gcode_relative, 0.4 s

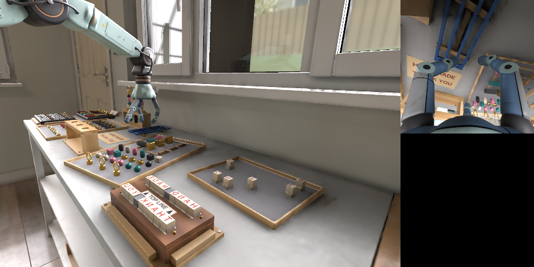R 636 151 830, 0 0 -100, -9 -100 0, 99, tips 0 -28 147, 28 16 147, -97 56 127. Base. Camera 185 -632 1003, 68 69 -25, 71 -70 2

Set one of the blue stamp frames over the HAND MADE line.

G91 G1 X18.2 Y10.3 Z-12.2 A0.1 B-0.1 C-19.9 S99.3
